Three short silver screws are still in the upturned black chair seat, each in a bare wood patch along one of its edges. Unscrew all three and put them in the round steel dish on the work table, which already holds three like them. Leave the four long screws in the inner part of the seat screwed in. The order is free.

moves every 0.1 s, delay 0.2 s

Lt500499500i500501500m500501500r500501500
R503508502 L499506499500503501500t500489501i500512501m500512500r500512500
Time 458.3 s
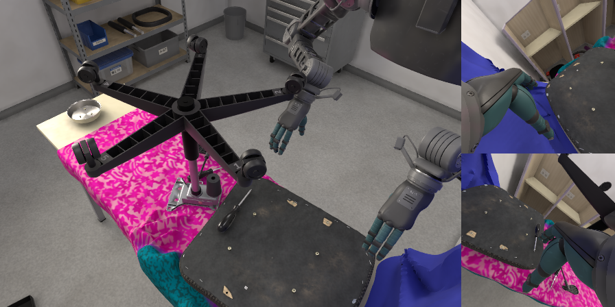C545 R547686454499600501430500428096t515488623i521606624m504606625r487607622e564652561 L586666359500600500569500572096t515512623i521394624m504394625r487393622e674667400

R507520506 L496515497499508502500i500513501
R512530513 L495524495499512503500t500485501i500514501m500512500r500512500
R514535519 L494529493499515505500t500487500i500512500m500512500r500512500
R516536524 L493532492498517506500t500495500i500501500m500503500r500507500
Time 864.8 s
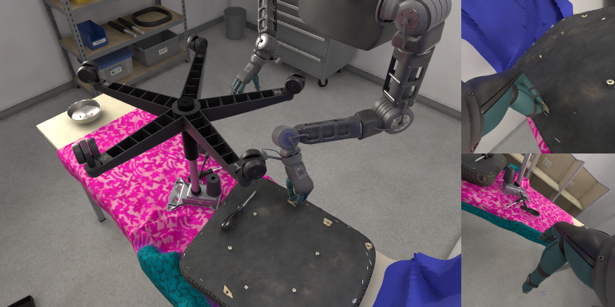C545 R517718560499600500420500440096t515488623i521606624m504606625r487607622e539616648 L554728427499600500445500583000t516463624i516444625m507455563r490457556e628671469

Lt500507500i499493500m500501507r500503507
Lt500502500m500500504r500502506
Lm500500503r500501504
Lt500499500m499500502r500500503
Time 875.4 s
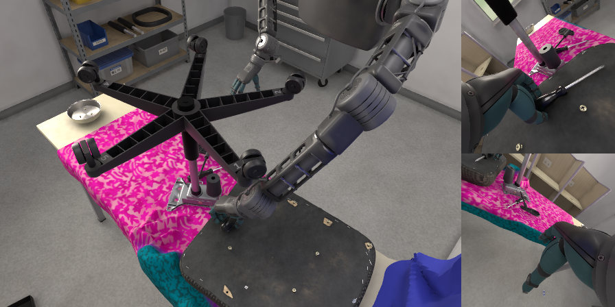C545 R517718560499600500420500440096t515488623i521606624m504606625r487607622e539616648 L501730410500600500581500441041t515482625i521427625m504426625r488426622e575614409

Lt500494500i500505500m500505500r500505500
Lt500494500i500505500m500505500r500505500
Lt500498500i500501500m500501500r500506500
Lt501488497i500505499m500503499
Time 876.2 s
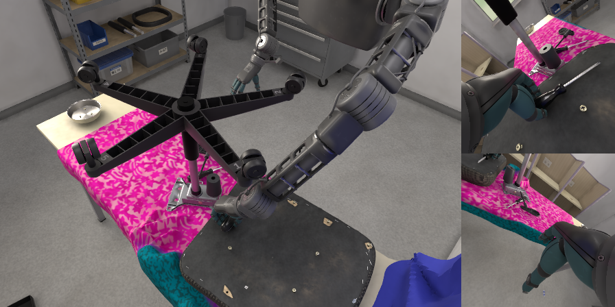C545 R517718560499600500420500440096t515488623i521606624m504606625r487607622e539616648 L501730410500600500581500441026t516476625i521434626m504434626r487436622e575614409

L508472499495499503500e520471478
L516469497490499506500e526464475
L522474499486499509500e530467477
L526477500485499510500
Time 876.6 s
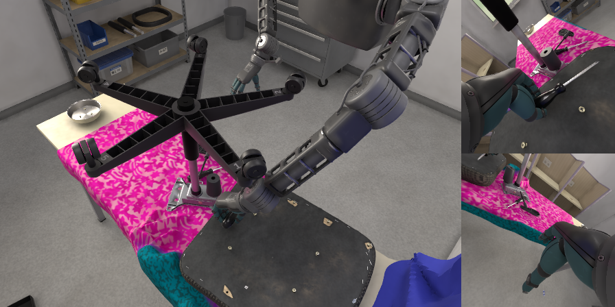C545 R517718560499600500420500440096t515488623i521606624m504606625r487607622e539616648 L503724410498600496581499441024t516474624i521435625m504435625r488436622e580608404

L526479500485499509500
L525479499485499509500
L525479500485500509500
L525480500484500509500
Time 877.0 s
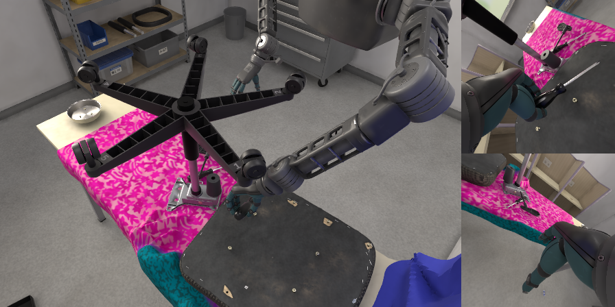C545 R517718560499600500420500440096t515488623i521606624m504606625r487607622e539616648 L512713408484595474582498443024t516474624i522435625m504435625r488436622e595596395

L524480500484499510500t500471490i499516495e547508493
L524480500485499510500e551515496
L526482500485499509500e552518500
L526484502484499509500e548520504
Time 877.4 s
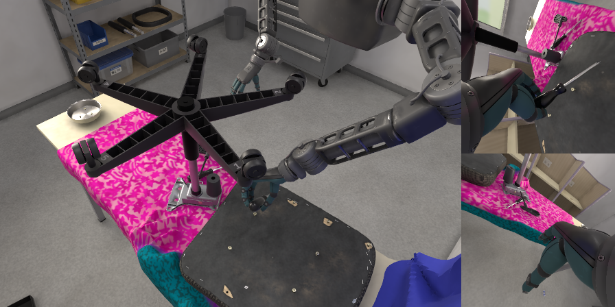C545 R517718560499600500420499440096t515488623i521606624m504606625r487607622e539616648 L521703407471583453583497444024t516474624i522435625m504435625r488436622e613595391

L529489504484499510500e544520507
L530492507484499510500e537517508
L530493508484499510500e528513508
L529493509484500510500
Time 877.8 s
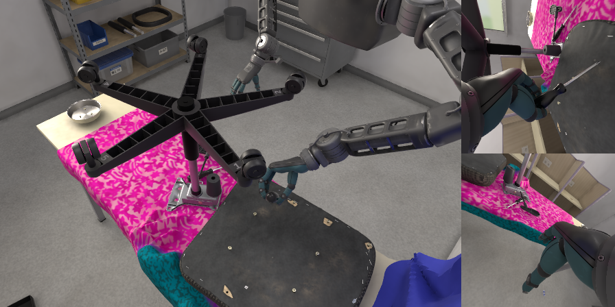C545 R517718560499600500420500440096t515488623i521606624m504606625r487607622e539616648 L532695407462566435585496447024t516474624i522435625m504435625r488436622e633603392

L529493510484500510500
L530494510484499510500e516511507
L530494510484499510500e514513508
L530494509483499509500t499471490m500508497e510509505
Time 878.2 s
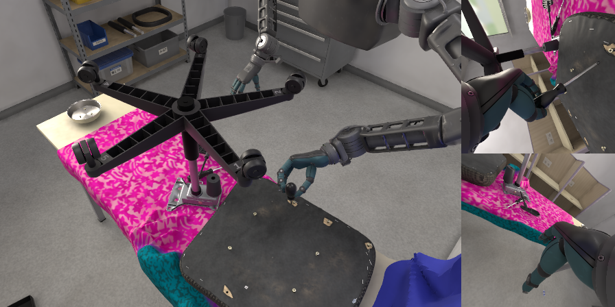C545 R517718560499600500420500440096t515488623i521606624m504606625r487607622e539616648 L545691410454542422586497449024t516474624i522435625m504435625r488436622e644608396

L528493508484500509500e508510506
L525493509485502510500e510509506
L523495510487506509500
L512497509492511506500
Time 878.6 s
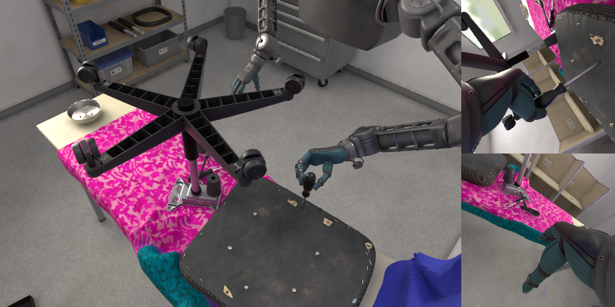C545 R517718560499600500420500440096t515488623i521606624m504606625r487607622e539616648 L556687414452519415587497450024t516474624i522435625m504435625r488436622e649612399

L501499508497516502500
L495500507499518500500e512489502
L495501507500519499500
L495501508500519499500
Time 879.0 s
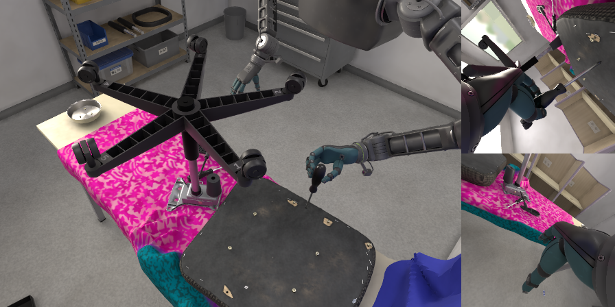C545 R517718560499600500420500440096t515488623i521606624m504606625r487607622e539616648 L563685418441501419581499441024t516474624i521435625m504435625r488436622e653612400

L494500507500519500500
L494500507500519500500
L494500506500518500500
L495501505500518500500
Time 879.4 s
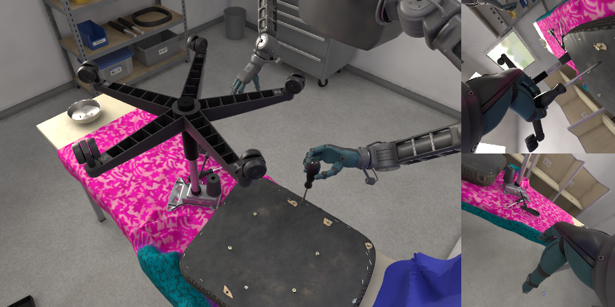C545 R517718560499600500420500440096t515488623i521606624m504606625r487607622e539616648 L560685423419501442558498419024t516474624i521435625m504435625r488436622e656608401

L496502504500519500500
L496503503500519500500
L496503502500519500500
L497503502500519500500
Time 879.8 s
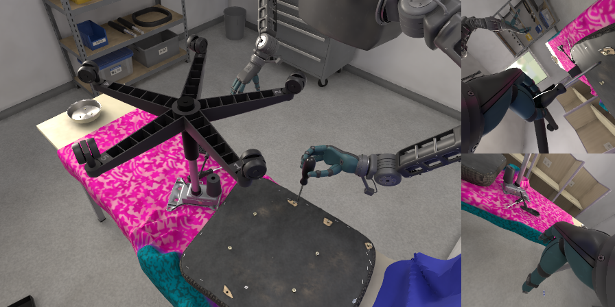C545 R517718560499600500420499440096t515488623i521606624m504606625r487607622e539616648 L557685426406500466534498406024t516474624i521435625m504435625r488436622e656606400

L497503501500518499500
L497503501500514499500
L498502501500510500500
L499501501500506500500t499472490r500505498
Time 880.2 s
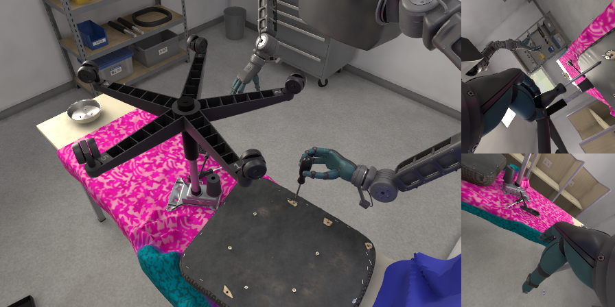C545 R517718560499600500420499440096t515488623i521606624m504606625r487607622e539616648 L556687428400501494506498400024t516474624i521435625m504435625r488436622e651607398

hold
hold
hold
L500502501499500500500
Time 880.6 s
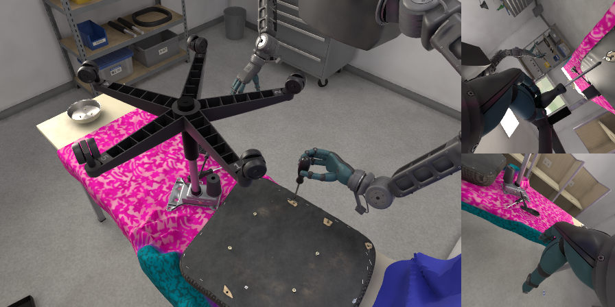C545 R517718560499600500420499440096t515488623i521606624m504606625r487607622e539616648 L555688429400501504496498400024t515474624i521435625m504435625r488436622e649607397

L501504502498500500500
L501505502497500500500
L501504502497500500500
hold
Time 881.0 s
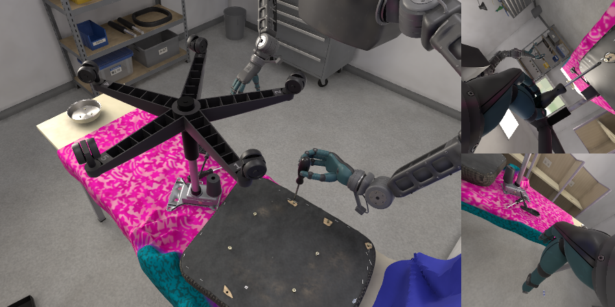C545 R517718560499600500420500440096t515488623i521606624m504606625r487607622e539616648 L556689429400501504496496400024t515474624i521435625m504435625r487436621e648607397

L500501501499500500500
hold
hold
hold
L500501500
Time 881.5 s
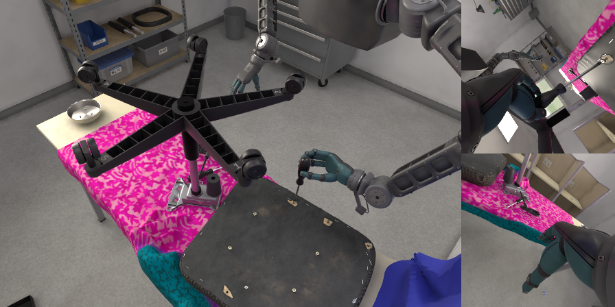C545 R517718560499600500420500440096t515488623i521606624m504606625r487607622e539616648 L556690430400501504496493400024t515474624i521435625m504435625r487436621e648608397

L500502500
L500502500
L500502500
hold
hold
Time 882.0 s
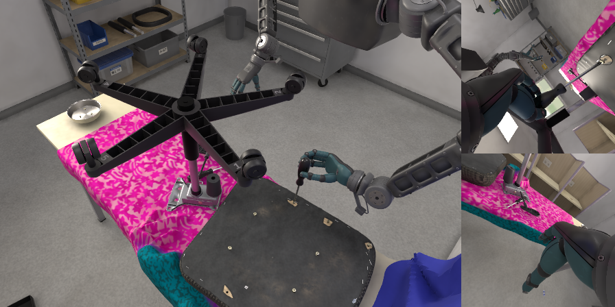C545 R517718560499600500420500440096t515488623i521606624m504606625r487607622e539616648 L556691430400501504496493400024t515474624i521435625m504435625r487436621e648608397

L500501499
hold
L500501500
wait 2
L500501501500496500500
L500501502500488500500
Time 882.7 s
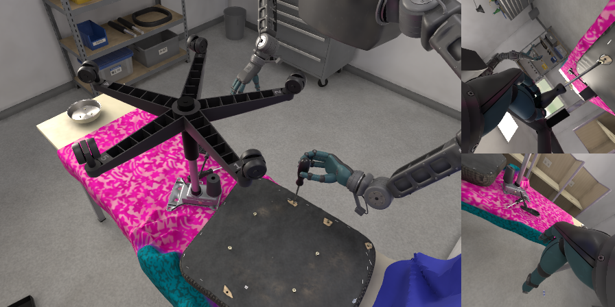C545 R517718560499600500420500440096t515488623i521606624m504606625r487607622e539616648 L556691430400501504496494400024t515474624i521435625m504435625r487436621e648608397

L501501503500483500500
L501501503500481500500
L500500503500481500500
L499500503500482500500
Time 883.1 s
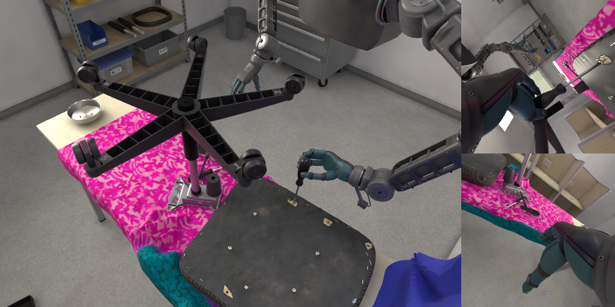C545 R517718560499600500420500440096t515488623i521606624m504606625r487607622e539616648 L555691430401501485514494401024t515474624i521435625m504435625r487436621e650609398

L499501503500482500500t498472490i499517494
L499501503500481500500
L500501503500485500500
L501501501
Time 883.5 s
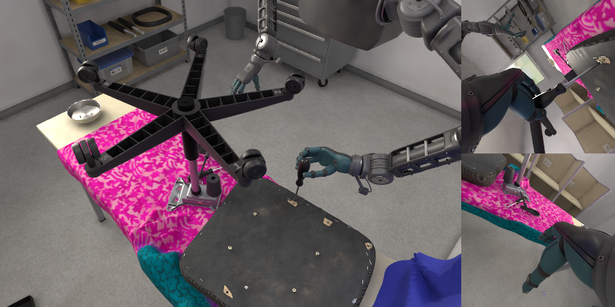C545 R517718560499600500420500440096t515488623i521606624m504606625r487607622e539616648 L555691430409501459541494409024t515474624i521435625m504435625r487436621e653611400

hold
hold
hold
L500501500500495500500
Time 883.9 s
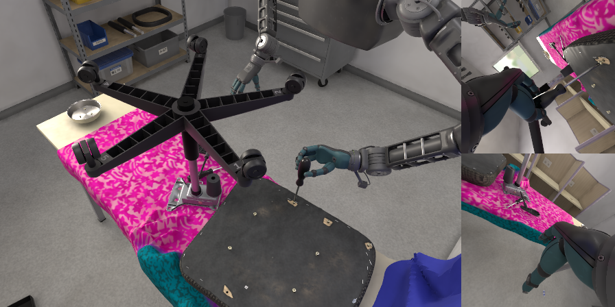C545 R517718560499600500420499440096t515488623i521606624m504606625r487607622e539616648 L555691430413501450550494413024t515475624i521435625m504435625r487436621e652614401

L499501501500488500500
L497501503500483499500
L498501503500481499500
L498500502500481500500
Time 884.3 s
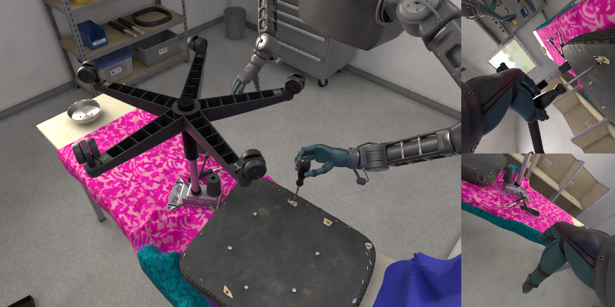C545 R517718560499600500420500440096t515488623i521606624m504606625r487607622e539616648 L555691430419501441559495419024t514475624i521436625m504435625r487437621e652616401

L498499502500481500500
L497500503499481500500t505489496i500506498m500504499r500501500
L497501502500481500500m500503500
L500500500500500500500i500507499m500504500
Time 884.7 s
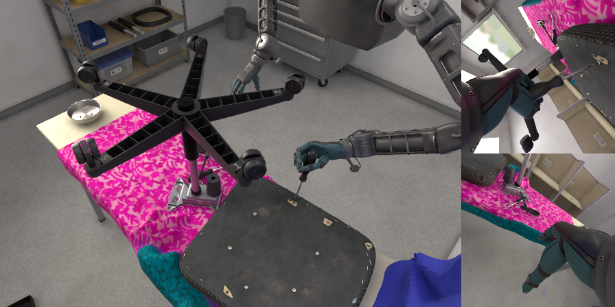C545 R517718560499600500420500440096t515488623i521606624m504606625r487607622e539616648 L555691430439502421579494439000t512453617i521447621m504442622r488441620e648623403

Lt504491497i499508498m500504500
Lt504490496i499509497m500505499
Lt504488495i499510496m500505498r500501500
Li499511496m500505498
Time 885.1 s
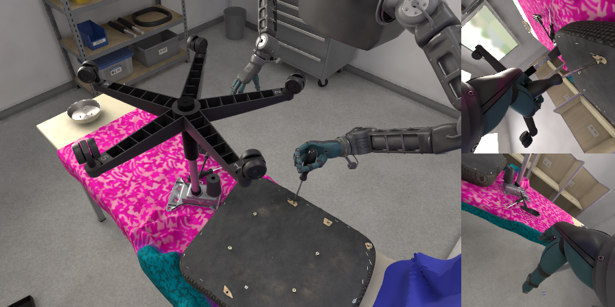C545 R517719560499600500420500440096t515488623i521606624m504606625r487607622e539616648 L555691429442502419581494442000t513452619i521447623m504445623r488441620e647626404

Lt504489495i499510496
Lt502509505i500498502m500501502r500502501
Lt502509505i501498503m500501502
Lm500502501r500502501
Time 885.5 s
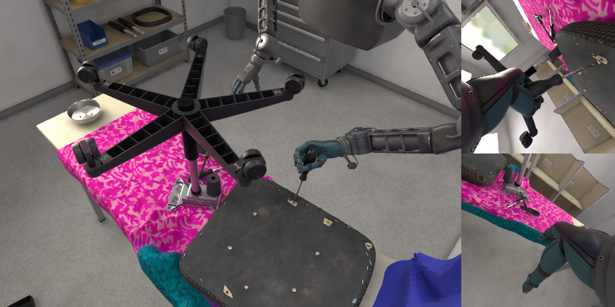C545 R517718560499600500420499440096t515488623i521606624m504606625r487607622e539616648 L555691430442502419581494442000t513452619i521448623m504446623r488441620e647626404

Lt501502502i500503501m500503501r500504501
Lt500501500i500503499m500501500r500506500
L498500498500500499500t501489496i499509496m500503498r500509500
L491502489502502494500t503479491i499513494m501505497
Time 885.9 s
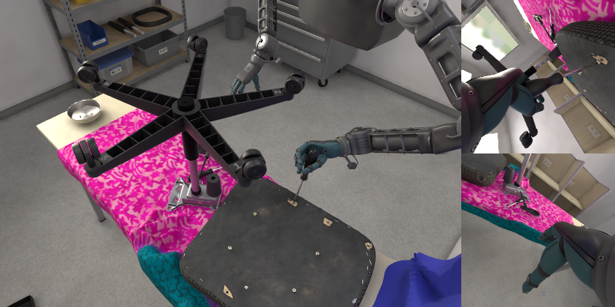C545 R517718560499600500420500440096t515488623i521606624m504606625r487607622e539616648 L555691430441502419581494441000t515460624i522446626m504448626r488445622e647626404

L484504479503503489500t504474488i498514493m501506496
L481504474504504487500t504478489i498514493
L483504478504504488500t504480490i498515493
L490503487503502492500t505481491
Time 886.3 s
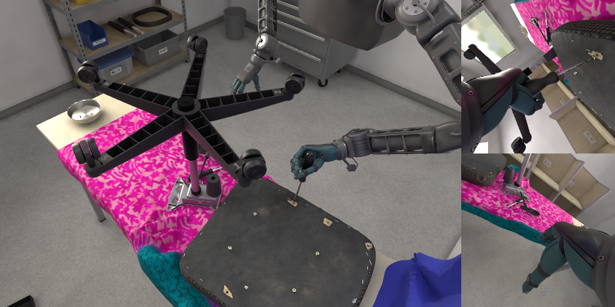C545 R517718560499600500420499440096t515488623i521606624m504606625r487607622e539616648 L551692425440508420579489439000t514455622i522449625m504450624r488452622e648623402

L497501496t505480490m500506497
hold
hold
Lt501501499i502506498m501500500
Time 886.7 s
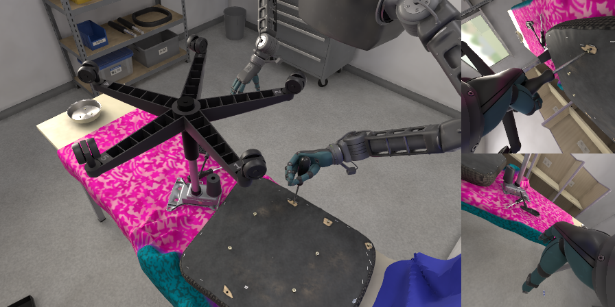C545 R517718560499600500420500440096t515488623i521606624m504606625r487607622e539616648 L547694420439519423575482436000t512455622i517448625m504449624r488453622e649618401

Lt499514502i499500500
Lt496523504i499500500
Lt494528504i499499500m499500500
Lt495528502m499500500
Lt496524499
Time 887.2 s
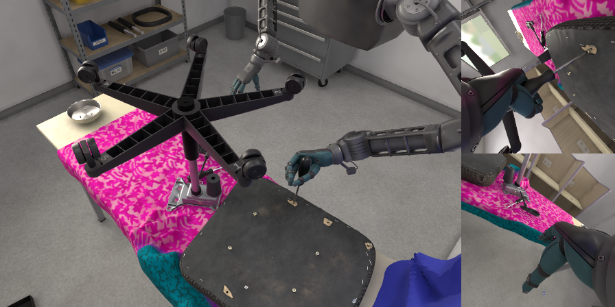C545 R517718560499600500420500440096t515488623i521606624m504606625r487607622e539616648 L547694420439518423575482436002t511466624i517448625m505449624r488453622e649618401

Lt498519498
Lt499515498
Lt499510498
Lt499509498
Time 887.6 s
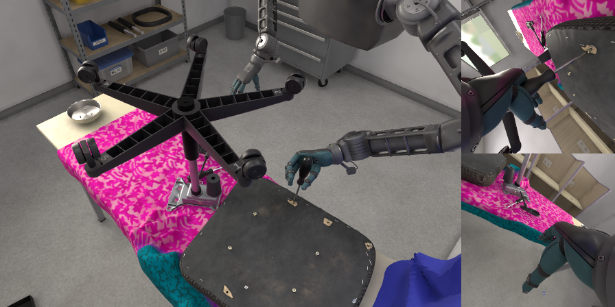C545 R517718560499600500420500440096t515488623i521606624m504606625r487607622e539616648 L547694420439518423575482436033t505497625i517447625m504449624r488453622e649618401

hold
hold
Li502501499m501509494r501504497
Li502503499m501510494r502510494
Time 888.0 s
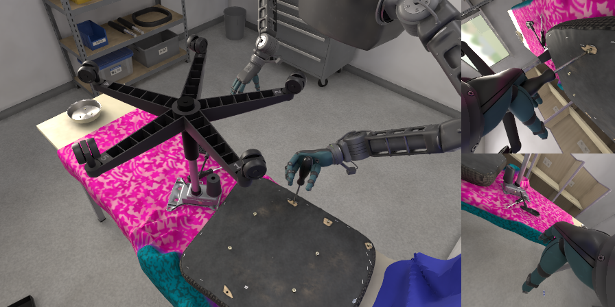C545 R517718560499600500420500440096t515488623i521606624m504606625r487607622e539616648 L547694420439518423575482436046t504510622i517447625m504449624r488453622e649618401

Li502503498m501510493
Li502504498m501509493r502508495
Lm500507494r501504496
Li501504498m500505495
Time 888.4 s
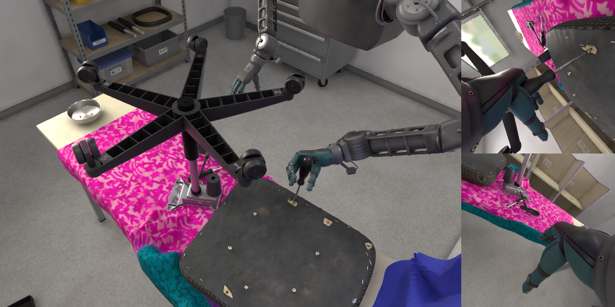C545 R517718560499600500420500440096t515488623i521606624m504606625r487607622e539616648 L547694420439518423575482436041t504510622i518450624m505458618r489461617e649618401

Li501503498m500503496r500502497
Li500503498m500502496r500502497
Li500502498m500501496r500502497
Li500502498m500501497r500502497
Li500502498m500501497r500502497
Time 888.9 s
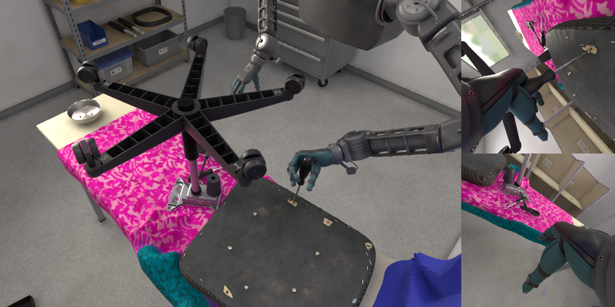C545 R517718560499600500420500440096t515488623i521606624m504606625r487607622e539616648 L547694420439518423575482436034t504510622i520456620m505467609r490466611e649618401

Li500502498m500501496r501501497
Li500501498m500498498r500496500
Li500502497m500501496r500501497
Li500503497m501501496r500502496
Li500503497m501502495r500504495
Li499503497m500501496r500502496
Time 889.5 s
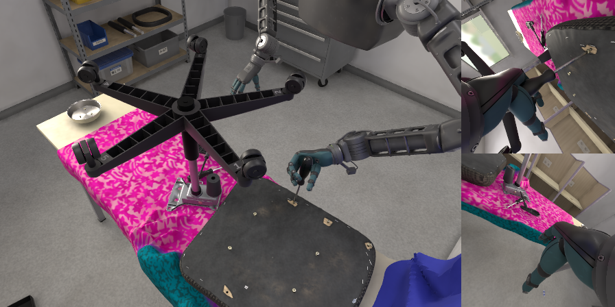C545 R517718560499600500420500440096t515488623i521606624m504606625r487607622e539616648 L547694420439518423575482436032t504510622i520459616m505467604r491466607e649618401

Li499502497m500501496r500501496
Li500502497m500500496r500501496
Li500502497m500500496r501501496
Li500502497m500500497r501501496
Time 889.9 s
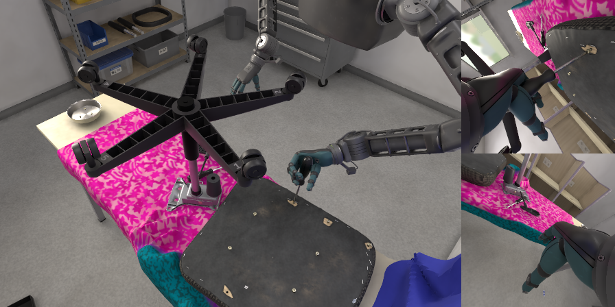C545 R517718560499600500420500440096t515488623i521606624m504606625r487607622e539616648 L547694420439518423575482436029t504510622i520463612m505469598r491470601e649618401

Li500502497m500500496r500501496
Li500502497m500500496r500501496
Li500501497r500500496
Li500501497m500499497r500500496
Li500501497m500499496
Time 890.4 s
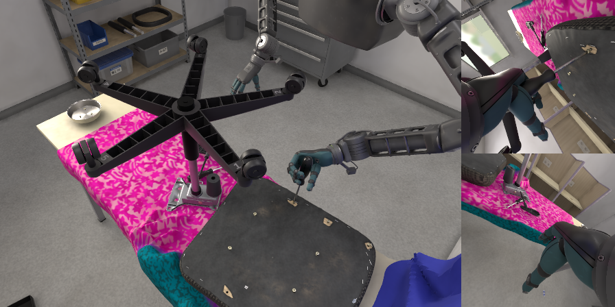C545 R517718560499600500420500440096t515488623i521606624m504606625r487607622e539616648 L547694420439518423575482436028t504510622i520466607m506469591r491472594e649618401

Li500501497r500500496
Li500501497m500499496r500500496
Li500501497m500499497
Li500501497m500499497r500500496
Li500501496m500499497
Lr500500497
Li500501497m500500499r500499497
Li500501497r500499497
